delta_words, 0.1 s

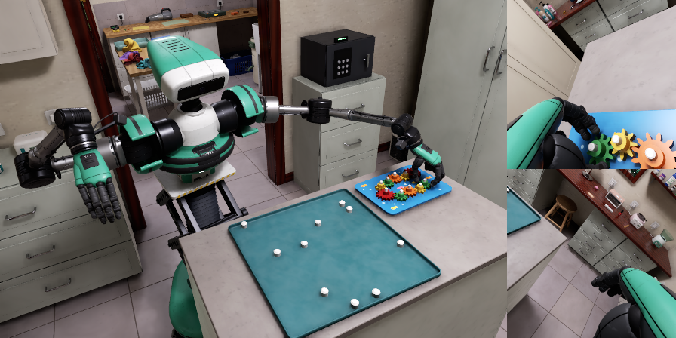R -393 517 722, -1 100 0, 50 0 -87, 96, tips 15 -12 123, 21 106 124, 4 106 125, -13 107 122, -28 104 102. L 553 754 1076, 1 100 0, -87 1 50, 36, tips 15 -21 125, 24 -72 126, 6 -72 125, -10 -40 63, -22 -39 57. Base. Camera 1665, -4 52 85, 100 7 0

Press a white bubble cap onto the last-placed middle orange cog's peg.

R right 0 L up 1 open 1t500500500i500500500m500500500r500500502l501500501 B500500500
